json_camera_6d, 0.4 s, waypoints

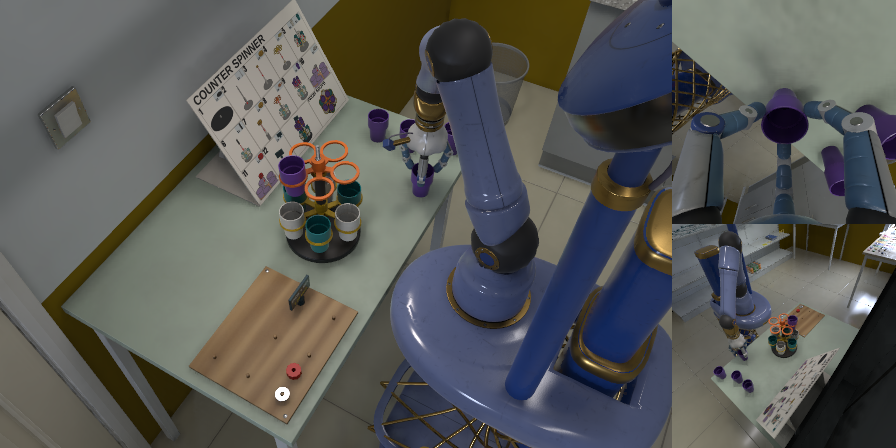R 198 -121 1452, 2 61 79, 20 -78 59, 49, tips 0 -31 147, 29 17 147, -29 17 147. Base. Camera 1156, -2 -61 -79
{"arm": {"position": [0.198, -0.121, 1.452], "rotation": [-0.980, -0.147, 0.137, 0.200, -0.780, 0.593], "gripper": 0.049, "thumb": [0.000, -0.031, 0.147], "index": [0.029, 0.017, 0.147], "middle": [-0.029, 0.017, 0.147]}, "base": [0.000, 0.000, 0.000]}

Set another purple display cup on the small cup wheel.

{"arm": {"position": [0.197, -0.133, 1.433], "rotation": [-0.981, -0.141, 0.132, 0.192, -0.781, 0.594], "gripper": 0.032, "thumb": [0.000, -0.022, 0.144], "index": [0.016, 0.009, 0.143], "middle": [-0.017, 0.010, 0.143]}, "base": [0.000, 0.000, 0.000]}
